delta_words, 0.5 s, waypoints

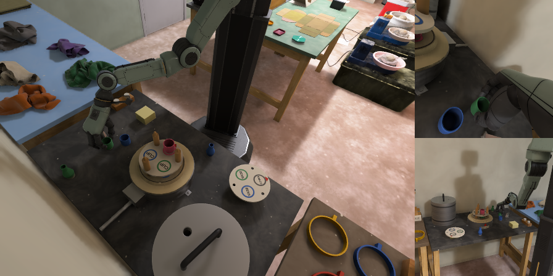R -381 759 571, 0 100 0, -40 0 -92, 35, tips 20 27 148, 31 81 150, 9 82 150, -13 49 75. Base. Camera 816, 6 78 63, 100 -8 0

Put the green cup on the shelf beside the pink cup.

R right 45 up 88 near 25 ccw 8 close 15t501508499i500497499m499496499r500501495 B500500500
